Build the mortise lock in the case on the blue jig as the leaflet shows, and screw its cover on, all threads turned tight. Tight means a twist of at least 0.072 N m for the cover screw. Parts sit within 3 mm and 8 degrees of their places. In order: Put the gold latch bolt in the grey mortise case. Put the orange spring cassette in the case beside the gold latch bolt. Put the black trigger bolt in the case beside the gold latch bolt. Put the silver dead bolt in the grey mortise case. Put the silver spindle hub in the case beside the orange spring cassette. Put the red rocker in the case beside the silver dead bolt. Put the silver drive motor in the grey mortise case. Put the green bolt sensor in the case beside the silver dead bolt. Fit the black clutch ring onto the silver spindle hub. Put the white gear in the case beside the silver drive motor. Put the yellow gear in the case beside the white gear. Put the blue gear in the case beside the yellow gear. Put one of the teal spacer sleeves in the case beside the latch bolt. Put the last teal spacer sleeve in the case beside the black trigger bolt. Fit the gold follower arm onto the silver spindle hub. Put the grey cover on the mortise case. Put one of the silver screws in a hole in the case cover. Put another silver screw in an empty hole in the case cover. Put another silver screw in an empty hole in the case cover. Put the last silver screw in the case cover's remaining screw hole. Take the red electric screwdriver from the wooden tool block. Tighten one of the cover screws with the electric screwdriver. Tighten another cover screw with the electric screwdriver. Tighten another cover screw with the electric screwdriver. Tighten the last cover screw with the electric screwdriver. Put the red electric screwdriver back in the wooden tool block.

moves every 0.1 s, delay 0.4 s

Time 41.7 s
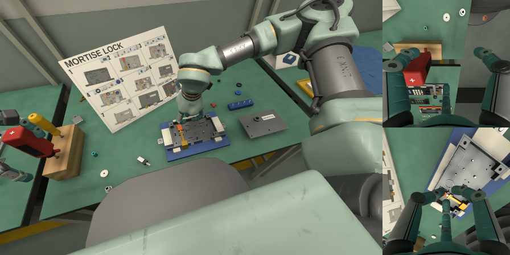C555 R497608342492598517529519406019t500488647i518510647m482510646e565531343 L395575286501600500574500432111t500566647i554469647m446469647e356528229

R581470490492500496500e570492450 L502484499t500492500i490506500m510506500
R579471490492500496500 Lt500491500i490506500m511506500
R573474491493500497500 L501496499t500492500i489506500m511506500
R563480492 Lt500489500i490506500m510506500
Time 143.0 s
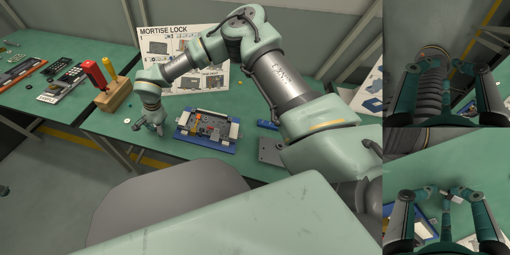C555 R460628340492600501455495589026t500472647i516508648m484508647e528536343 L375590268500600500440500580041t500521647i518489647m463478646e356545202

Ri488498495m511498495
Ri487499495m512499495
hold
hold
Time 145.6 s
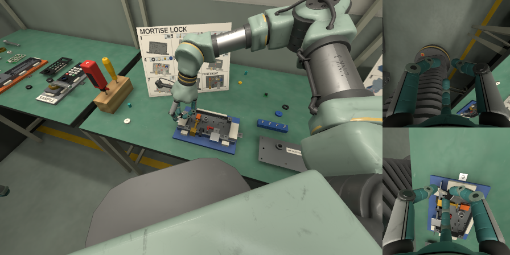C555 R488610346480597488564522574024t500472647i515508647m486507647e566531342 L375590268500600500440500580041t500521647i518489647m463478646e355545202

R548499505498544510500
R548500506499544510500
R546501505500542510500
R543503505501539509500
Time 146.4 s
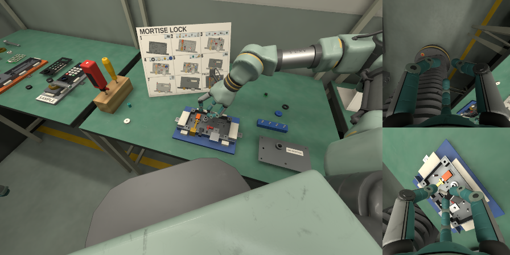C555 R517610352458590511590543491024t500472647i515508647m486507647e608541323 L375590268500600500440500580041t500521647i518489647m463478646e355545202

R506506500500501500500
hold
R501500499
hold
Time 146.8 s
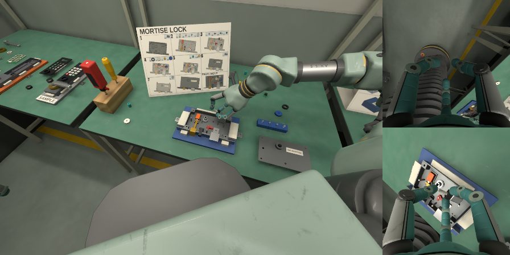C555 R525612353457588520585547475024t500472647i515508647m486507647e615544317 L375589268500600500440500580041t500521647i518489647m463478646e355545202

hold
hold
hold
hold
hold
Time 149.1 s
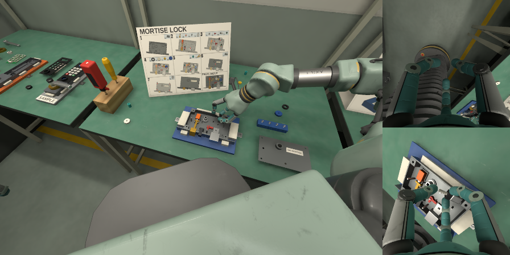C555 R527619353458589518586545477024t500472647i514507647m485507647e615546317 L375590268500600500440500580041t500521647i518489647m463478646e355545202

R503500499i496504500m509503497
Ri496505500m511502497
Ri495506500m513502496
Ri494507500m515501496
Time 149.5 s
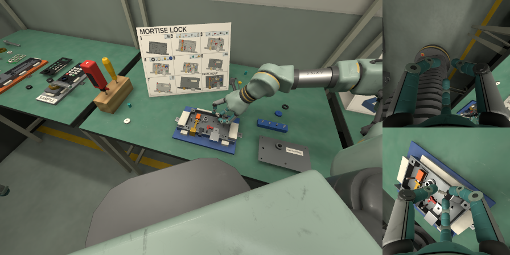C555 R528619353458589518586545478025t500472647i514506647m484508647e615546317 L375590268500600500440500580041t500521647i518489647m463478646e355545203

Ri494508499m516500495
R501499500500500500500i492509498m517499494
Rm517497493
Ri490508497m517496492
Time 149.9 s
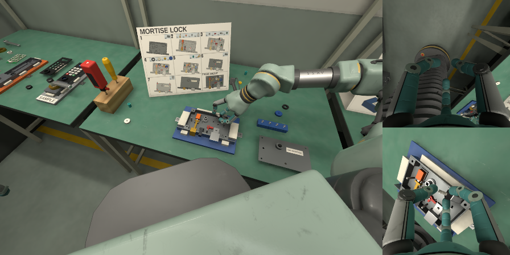C555 R528619353458589518586546478025t500472647i514507647m485509647e615546317 L375590268500600500440500580041t500521647i518489647m463478646e355545203

hold
hold
R502500499
hold
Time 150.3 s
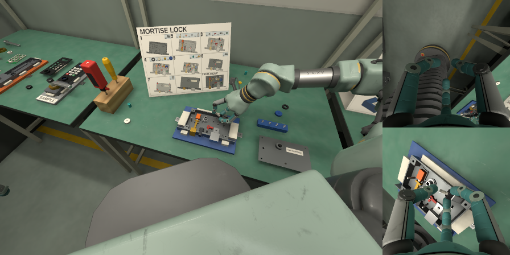C555 R528619353458589518586546478025t500472647i515509647m487509648e615546317 L375590268500600500440500580041t500521647i518489647m463478646e355545203

R503500499
R504501499
hold
hold
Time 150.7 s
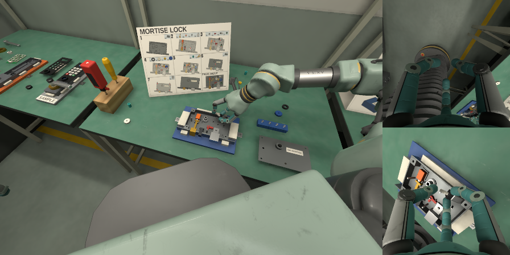C555 R528619353457589518586546478026t500472647i516510647m487509647e615546317 L375590268500600500440500580041t500521647i518489647m463478646e355545203

hold
hold
Rt500507500i496497500m499500500
Ri493495499m498500499
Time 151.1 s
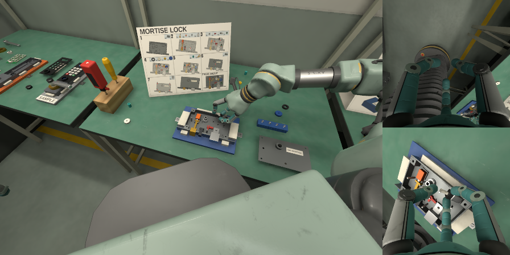C555 R528619353457589518586546478025t500472647i516510647m487508647e615546316 L375590268500600500440500580041t500521647i518489647m463478646e355545203

Ri491493499
Rt500506499i489495497m501501497
Rt500509497i489497496m505501497
Rt500512496i490500495m509501498
hold
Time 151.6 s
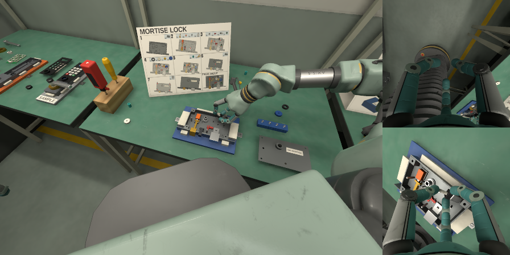C555 R528619353458589518586546478023t500476648i515507648m484507647e615546316 L375590268500600500440500580041t500521647i518489647m463478646e355545203

hold
Rt500503498i501501498m506498500
Ri500502497m508496499
Rt500505497i500502497m510495498
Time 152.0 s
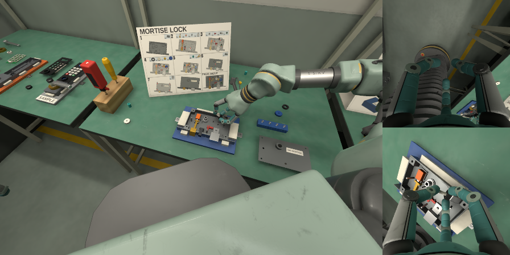C555 R528619353457589518586546478021t500477648i513507648m483509647e615546316 L375590268500600500440500580041t500521647i518489647m463478646e355545202

Rt500507496i497501497m512495496
Rt500510496i494500499m512496495
Rt500512496i491499500m512497493
Rt500503501i508505500m490506501
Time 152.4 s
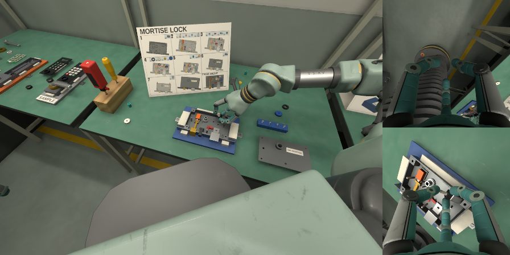C555 R528619353457589518586546478023t500477647i516508646m485508648e615546316 L375590268500600500440500580041t500521647i518489647m463478646e355545202

Rt500504501m489506501
Rt500506500i509504498m489505500
Rt500508497i509504498m487507500
Rt500510495i512506500m486508501
Rt500512493i514508501m485509501
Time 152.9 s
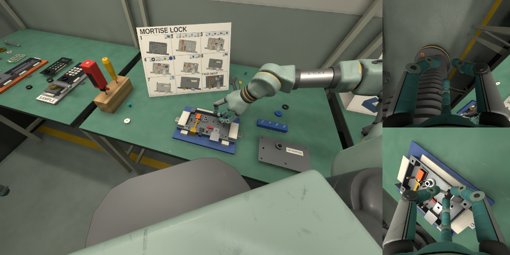C555 R528619353457589518586546478026t500477648i518510646m483509648e616546316 L375590268500600500440500580041t500521647i518489647m463478646e355545203

Rt500512491i514508501m489507500
hold
Ri505503500
R504501498t500509497
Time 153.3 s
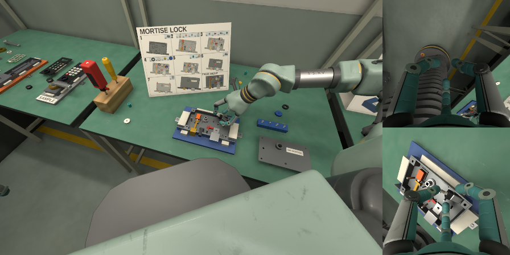C555 R528619353457589518586546478046t500478647i530517645m467518649e615546316 L375590268500600500440500580041t500521647i518489647m463478646e355545202

Rt500507500
Rt500506503
Rt500507502
Rt500506502
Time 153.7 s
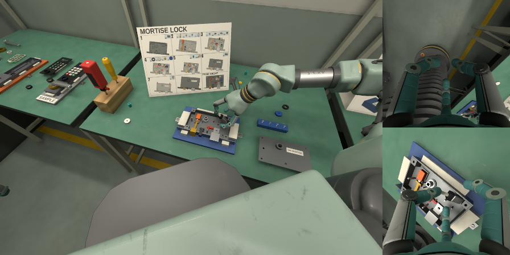C555 R528619353457589518586546478059t500481643i541523645m459523649e616546316 L375590268500600500440500580041t500521647i518489647m463478646e355545202

Rt500506499
Rt500507496
R502501499499502495500t500506492
R501503499498503491500t500502493
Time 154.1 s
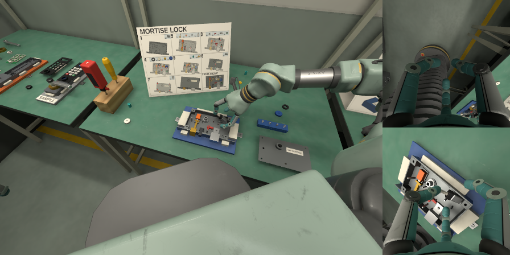C555 R528619353457589518586546478062t500479649i541523645m459523649e616546316 L375590268500600500440500580041t500521647i518489647m463478646e355545202

R499503500497503487500t500503492
R498504500496502486500t500506493
R498503501495501486500t500509496
R498503500495501485500t500510500
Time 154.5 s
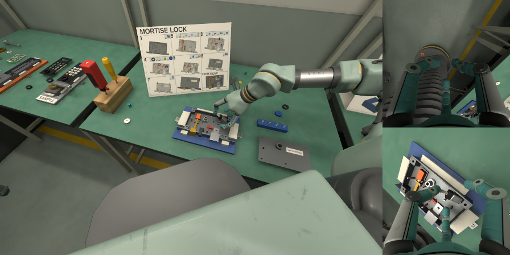C555 R528619353459589518587545478062t500478647i542523645m459523649e614546317 L375590268500600500440500580041t500521647i518489647m463478646e355545202

R498504500495500485500
R498504500495500484500
R499505500495500483500
R499505500495501483500
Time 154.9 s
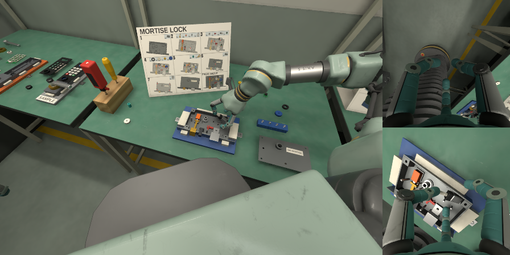C555 R527620353471595515591532475062t500478642i542523645m459523649e607543324 L375590268500600500440500580041t500521647i518489647m463478646e355545202

R499505500495501483500
R500505500495501484500
R500505499495500485500
R501505499495500486500
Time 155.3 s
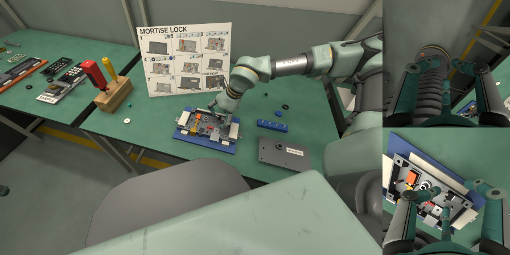C555 R526621354484598511595518474061t500479645i542523645m459523649e600541329 L375590268500600500440500580041t500521647i518489647m463478646e355545202

R501504499496500488500
R501503499497501490500
R502502499498501493500
hold
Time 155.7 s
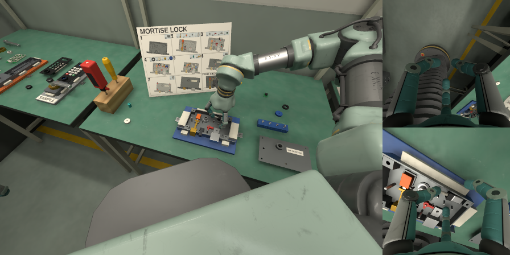C555 R526623354502600506596500473061t500479645i542523645m459523649e587537336 L375590268500600500440500580041t500521647i518489647m463478646e356545202

R503500498499500497500
Rm499499501
R504500498
hold
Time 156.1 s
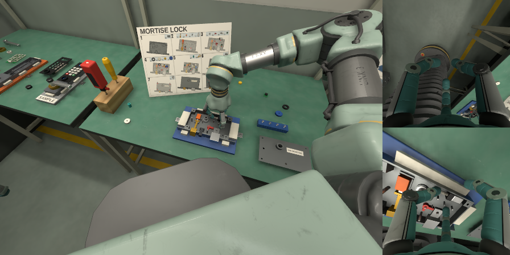C555 R525624354511599503596490473061t500480645i542523645m459523649e582536339 L375590268500600500440500580041t500521647i518489647m463478646e356545202

hold
R503501499m499499500
R501501499m499499499
R500499500
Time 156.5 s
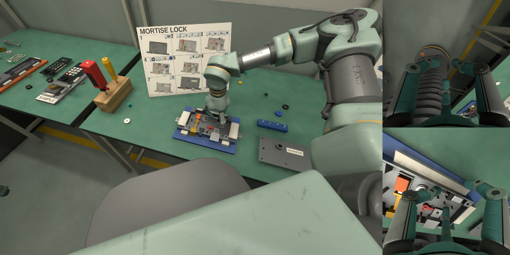C555 R525624354513599503596488473061t500480645i542523645m459523649e581536339 L375590268500600500440500580041t500521647i518489647m463478646e356545202

R500496500m500499499
R501489499m500500499
R502482499m500501500
R502477499
R502476499t500505498
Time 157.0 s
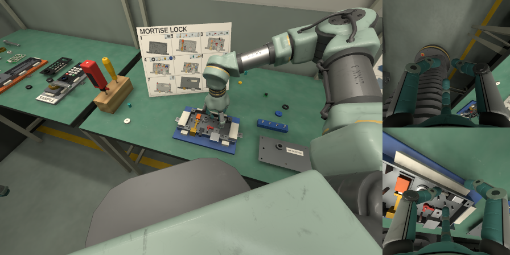C555 R525624354513599502596488473060t500481645i542523645m458522648e580536339 L375590268500600500440500580041t500521647i518489647m463478646e355545202

R502481499t500506499
Rt500505499
hold
Ri500501501m500501500
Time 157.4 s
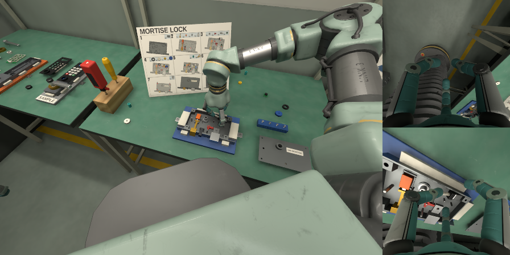C555 R525620354513599502596488473058t500485643i542523645m458523648e580534339 L375590268500600500440500580041t500521647i518489647m463478646e355545202

Rm500501499
Ri500501501
hold
hold
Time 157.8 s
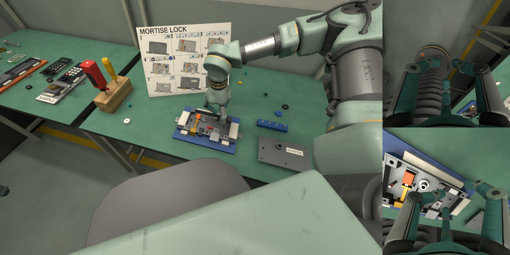C555 R525616354514599502596488473055t500490642i542524646m458524648e581531338 L375590268500600500440500580041t500521647i518489647m463478646e355545202

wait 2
R503494501t500472504i491495500m509495499
R508491504500502501500
R525488514500509501500
R543489525499517502500t500492501i497498500
R559492536499526502500e537501482
R569495542499532503500e539504480
R573497545499536504500
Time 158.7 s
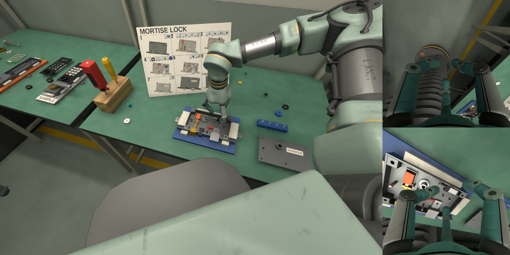C555 R525615355513599502595488473060t500466646i535520647m465520647e582530337 L375590268500600500440500580041t500521647i518489647m463478646e355545202

R575499545500537504500
R576499546500538504500
R576500545500538503500
R576499545501538503500
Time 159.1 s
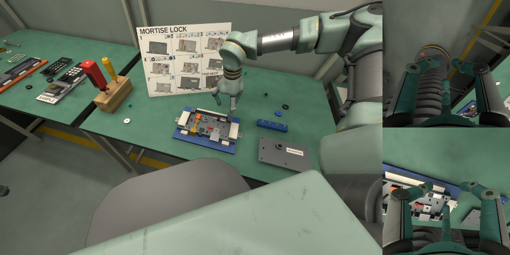C555 R541612365511599498586489450061t500462647i533519647m467519646e594531332 L375590268500600500440500580041t500521647i518489647m463478646e355545202

R576499545501537503500
R575502545502537503500
R572506542502536503500
R560517535502529502500
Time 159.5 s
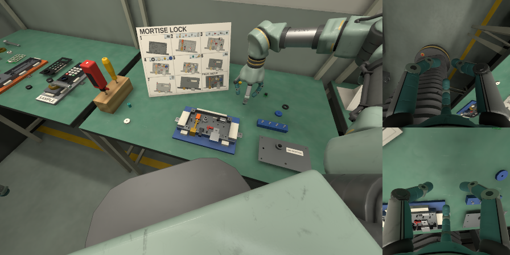C555 R563613379505600494561492421061t500462647i533519647m467519646e601535328 L375589268500600500440500580041t500521647i518489647m463478646e355545202

R546526526502521501500
R528527515
R514521507
hold
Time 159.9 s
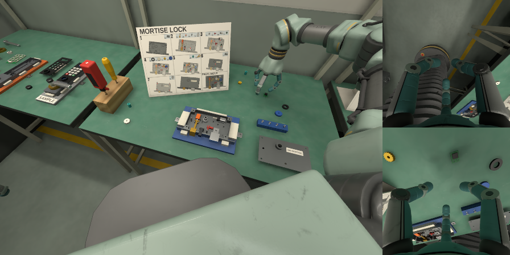C555 R581613391500600494532494405061t500462647i533519647m467519646e600538328 L375589268500600500440500580041t500521647i518489647m463478646e355545202

hold
hold
R500500499
hold
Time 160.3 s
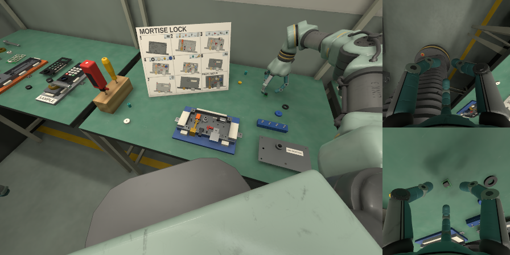C555 R593621398498600495514495401061t500462647i533519647m467519646e596545332 L375589268500600500440500580041t500521647i518489647m463478646e355545202

hold
Rt500511500i511506500m509495500
Rt500517501i517510500m509495502
Rt500517500m510495502
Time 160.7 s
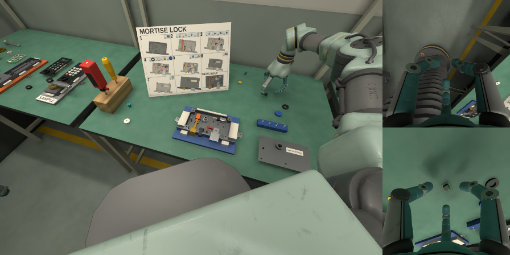C555 R593622398498600495514496401061t500462647i533519647m467519646e596546332 L375589268500600500440500580041t500521647i518489647m463478646e355545202

Rt500512499m511494500
Rt500506499m511494499
hold
hold
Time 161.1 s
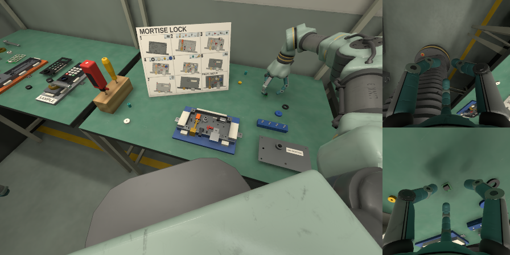C555 R593622398498600495514496401056t500474648i545526647m473515648e596546332 L375589268500600500440500580041t500521647i518489647m463478646e355545202

hold
hold
hold
hold
